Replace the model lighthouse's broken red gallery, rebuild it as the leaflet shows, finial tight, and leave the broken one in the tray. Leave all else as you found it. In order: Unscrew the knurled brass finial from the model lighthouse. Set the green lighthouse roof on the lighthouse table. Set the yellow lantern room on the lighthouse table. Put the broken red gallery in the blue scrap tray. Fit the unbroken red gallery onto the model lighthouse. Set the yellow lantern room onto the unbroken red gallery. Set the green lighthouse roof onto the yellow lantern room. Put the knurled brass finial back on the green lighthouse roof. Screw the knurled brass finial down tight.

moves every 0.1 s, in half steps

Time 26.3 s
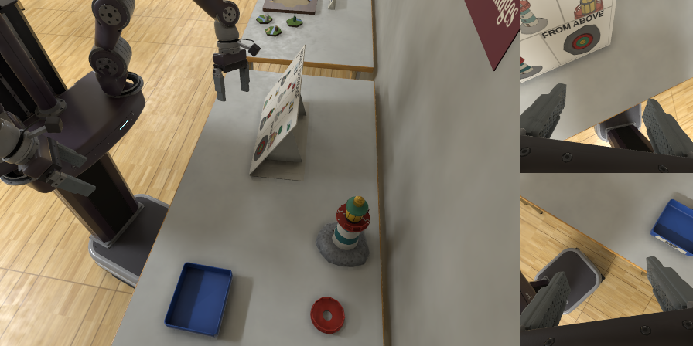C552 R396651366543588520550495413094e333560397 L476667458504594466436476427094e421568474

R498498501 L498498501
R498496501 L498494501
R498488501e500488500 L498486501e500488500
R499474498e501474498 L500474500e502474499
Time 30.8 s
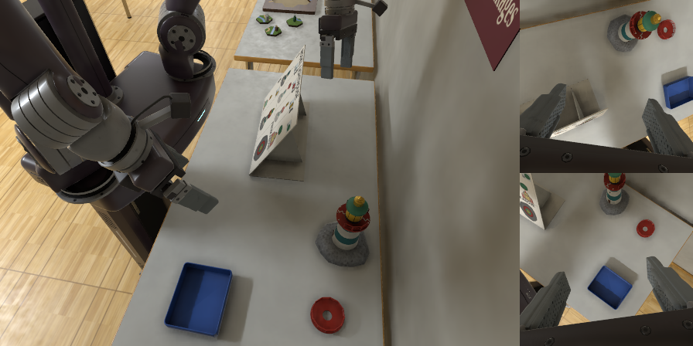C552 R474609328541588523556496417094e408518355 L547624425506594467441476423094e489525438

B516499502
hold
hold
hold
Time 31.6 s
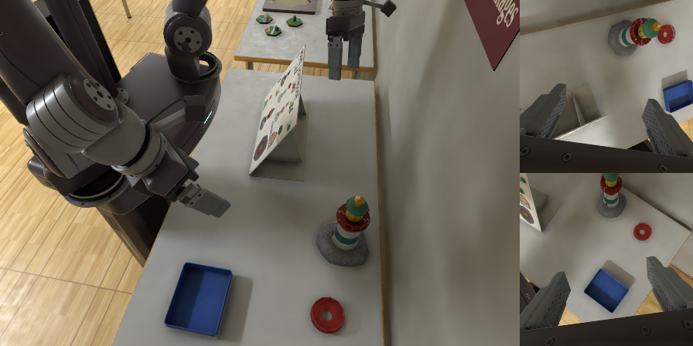C552 R477609326541588523556495418094e412518352 L550624424506594467441476422094e493525436

R496498501
hold
hold
hold
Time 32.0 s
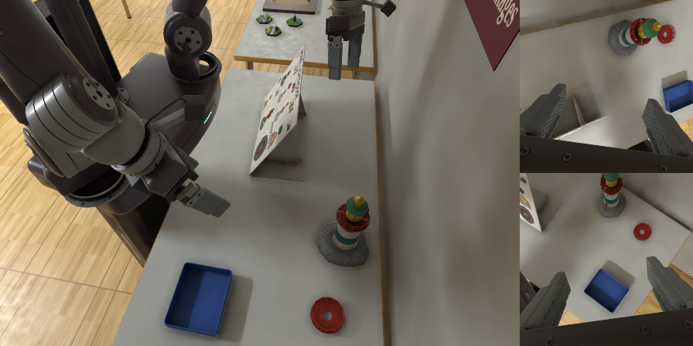C552 R477609327541588523556495418094e412518353 L550624424506594467441476422094e493525436

L500500498500502500500
L500500498502508498500
L501502496503516493500
L501502494502524491500
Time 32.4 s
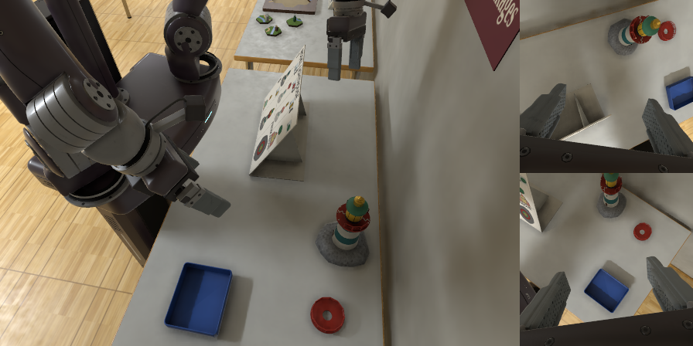C552 R477609327541588523556495418094e412518353 L550625423506594467436479426094e494526436

L502504489504534491500
L503506487506542489500
L503508487505548485500
L505508485506554482500
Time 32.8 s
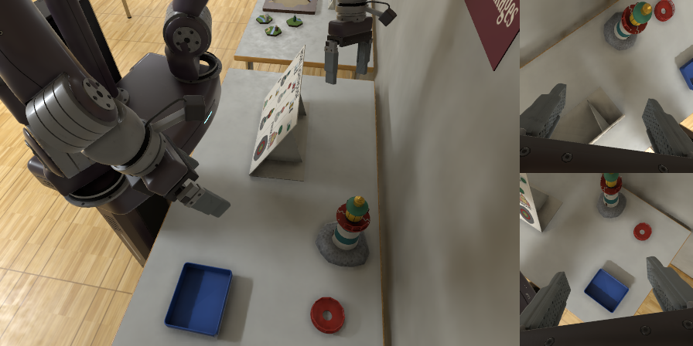C552 R477609326541588523556495418094e412518353 L551626421505595469418486445094e495526434

L506508482508564482500
L506510480508570480500
L506512478508576478500
L507512476508584478500
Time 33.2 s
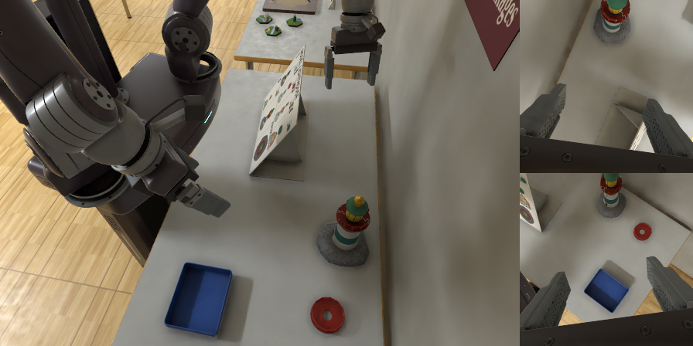C552 R477609326541588523556495418094e412518353 L553628417504596472400502491094e498528432

L508514472510590478500
L508516470509594476500
L508514470509598476500
L505516468509604476500
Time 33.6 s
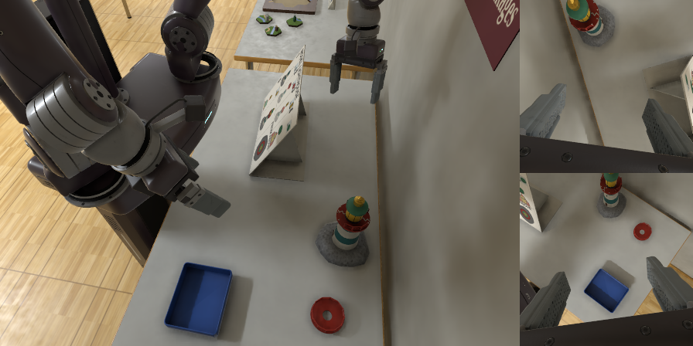C552 R477609326541588523556495418094e412518353 L555632410504597478427518566094e501530427

L505516464509608476500
L506516462509612476500
L506516462509612476500
L504518460511614477500
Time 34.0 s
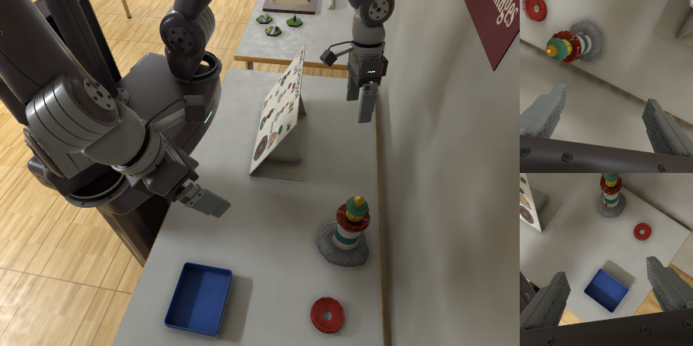C552 R477609326541588523556495418094e412518353 L557636403505598481494519598094e504533422

L503518458511616477500
Re500498500 L503516456510616478500e502520473
L501518457510616479500
L499516457512614479500
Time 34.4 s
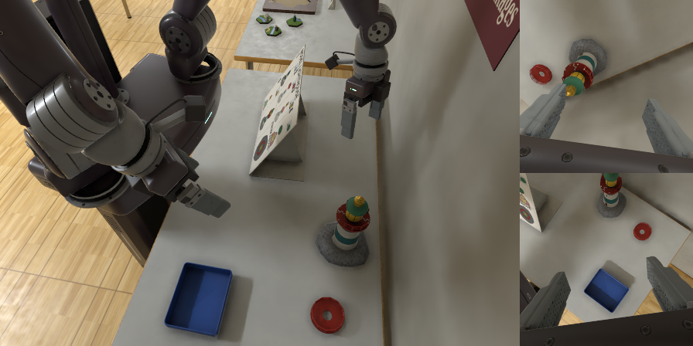C552 R477609326541588523556495418094e412518353 L558641392507599486582503558094e505537416

L497516456512614479500
L497516456512612481500
L495516458511608483500
L493516459511604483500
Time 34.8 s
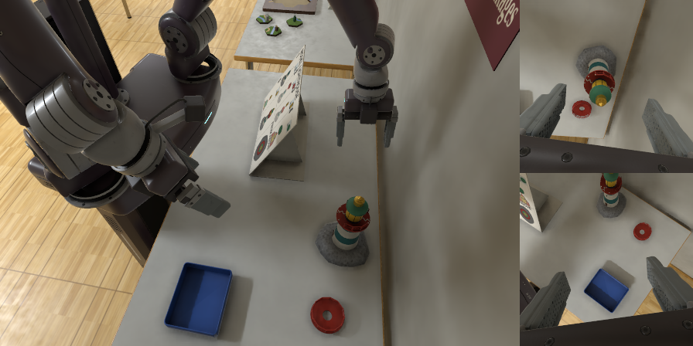C552 R477609326541588523556495418094e412518352 L558645382510599488596488475094e506540409

L493514459511598483500
L494512460511594483500
Re500498500 L492512463511590485500e494516481
L491512467510582488500e494514481
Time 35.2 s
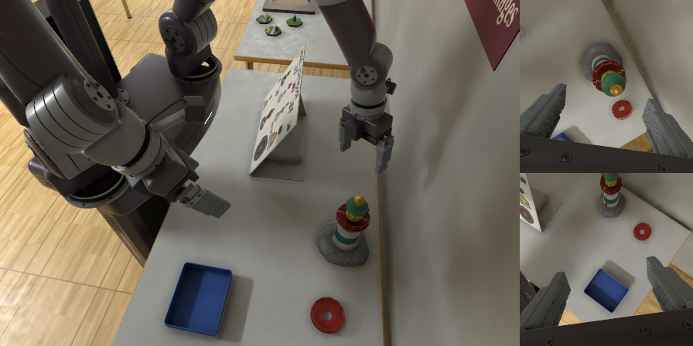C552 R477609326541588523556495418094e412518352 L557649373513599489553484417094e505543404

L489510470510576488500e496510482
L492510471508568488500e497510484
Re498502502 L490508473508562490500e493512487
L491506477506554491500
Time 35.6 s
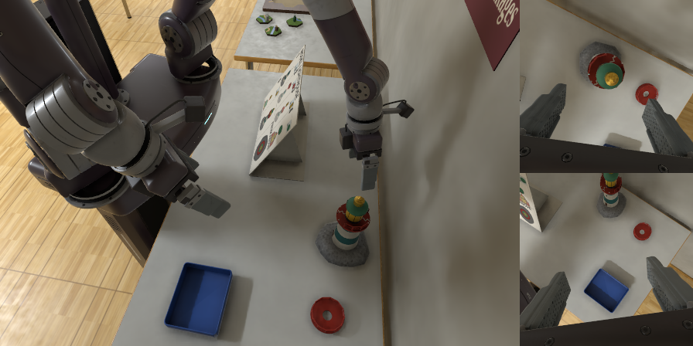C552 R477609326541588523556495418094e412518353 L555651367515598489501489401094e504546400

L492504481505546493500
L493504485505538495500
L496504489505528495500
L496502493503520495500
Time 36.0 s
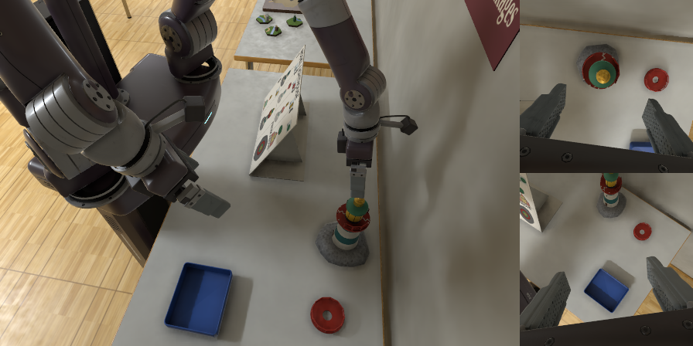C552 R477609326541588523556495418094e412518352 L554652363516598488473493404094e504547398

L497500497502512498500
hold
L498498500
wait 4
L497498503
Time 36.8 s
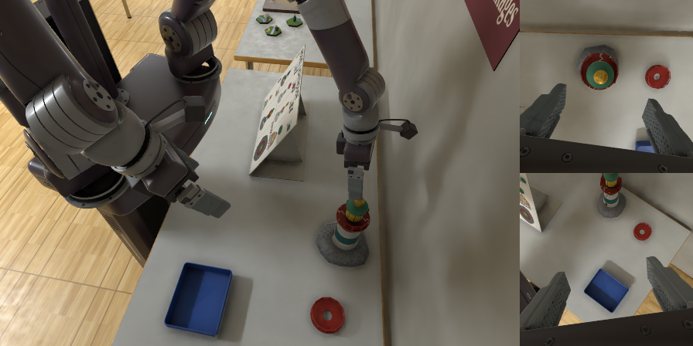C552 R477609326541588523556495418094e412518352 L554653362517598488466495406094e504547397

L497496505
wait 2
L498498500
hold
L500504500500500502460
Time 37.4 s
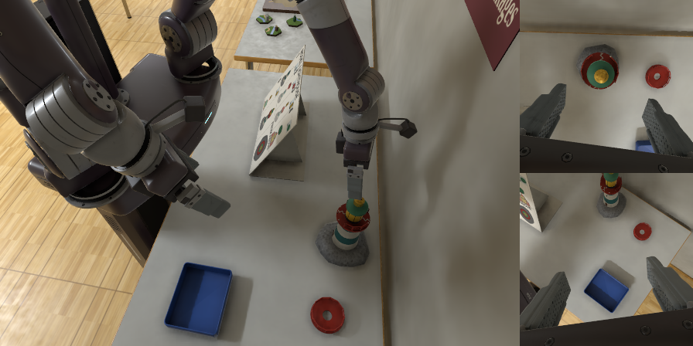C552 R477609326541588523556495418094e412518352 L553653362517598488466495406094e503547398

L504516501503498505460
L508528500506498511463
L512536499509498512500
L514540499509498512500
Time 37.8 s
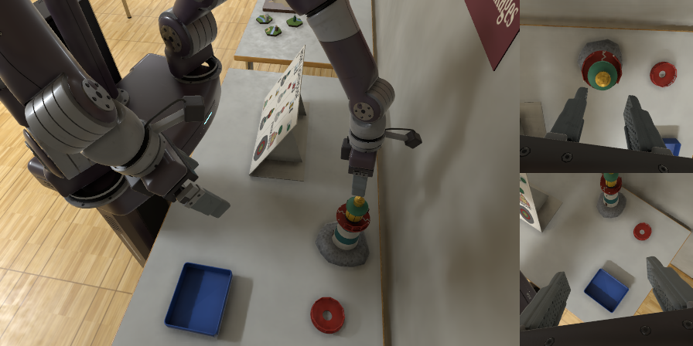C552 R477609326541588523556495418094e412518353 L555658362510599493467496406046e508553395

L512542499509498512500
L510542500508498510500
L506536501506498507500
L502530502503500503500
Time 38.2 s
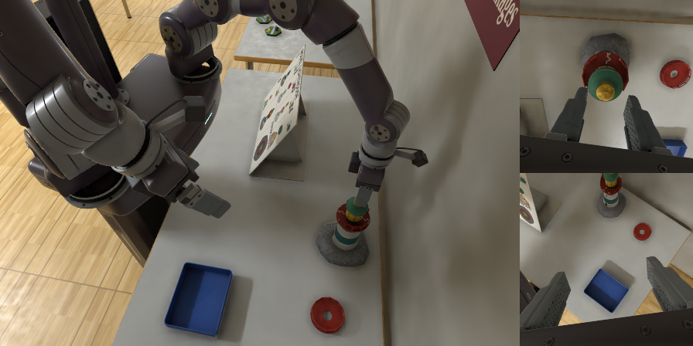C552 R477609326541588523556495418094e412518353 L558668362501600499469499405046e514564391

L500528500
L498526500500500500500
L498524500
L498520502
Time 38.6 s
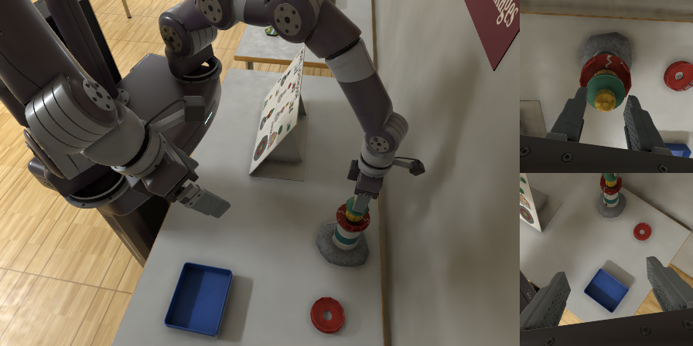C552 R477609326541588523556495418094e412518353 L558674362500600500469500405046e516569390

hold
hold
hold
L496500501500500500467
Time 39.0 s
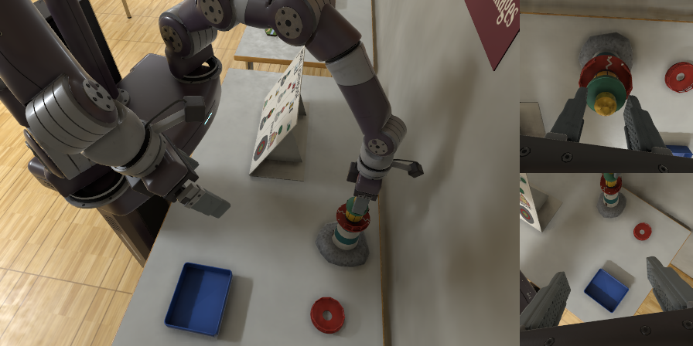C552 R477609326541588523556495418094e412518353 L558675362500600500469500405046e516569390

L497502503500496500500
L497500503500476500500
L496500501500452500500
L498498500500426500500
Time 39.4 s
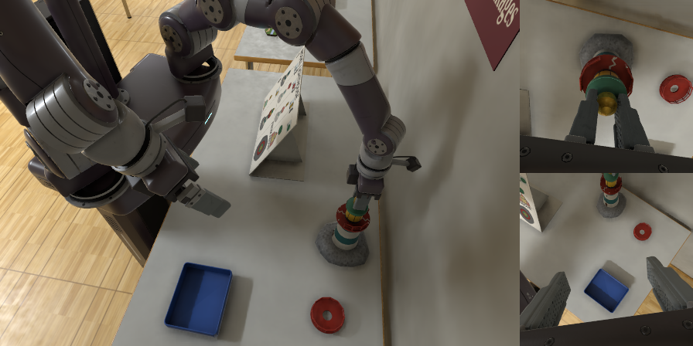C552 R477609326541588523556495418094e412518353 L558675362500600500486500401023e516569390

L498498500500404500500
L498498500500396500500
L498498500500396500500
L498498500500396500500
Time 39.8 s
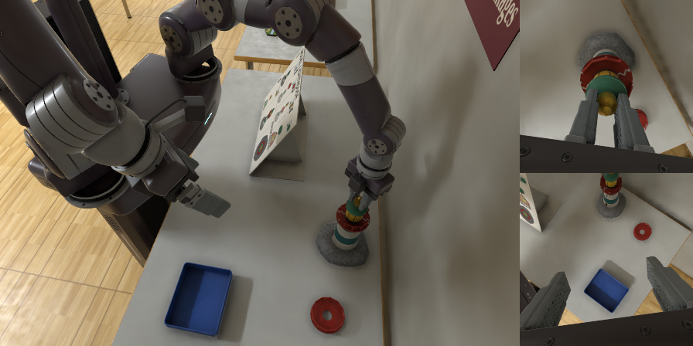C552 R477609326541588523556495418094e412518353 L558675362500600500558500418023e516569390

L498498500500394500500
L498498498500394500500
L498498498500396500500
L498498498500396500500
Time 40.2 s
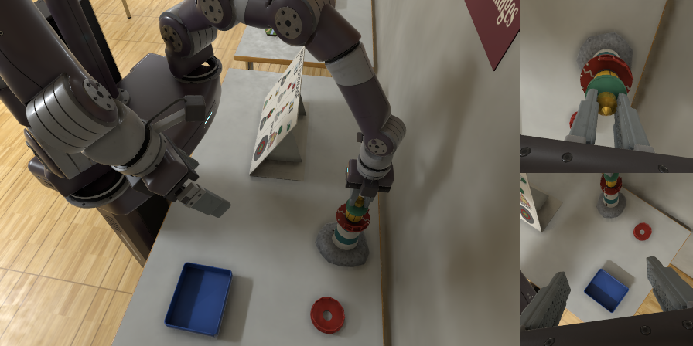C552 R477609326541588523556495418094e412518353 L558675362500600500600500495023e516569390

L498498498500396500500
L498498498500396500500
L498498500500396498500
L498498500500396498500
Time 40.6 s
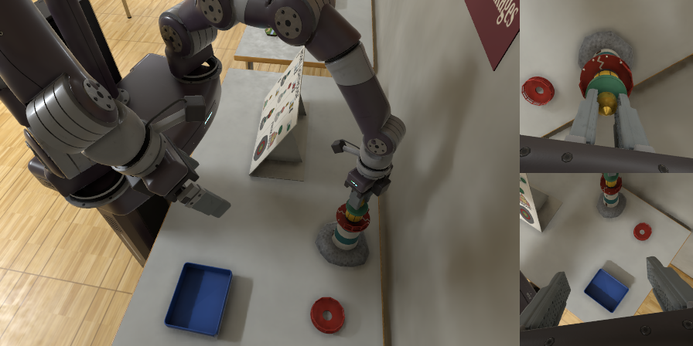C552 R477609326541588523556495418094e412518352 L558675362500600500574500568023e516569390

L500498500500394500500
L500498500500396500500
L500498500500396498500
L500498500500396498500
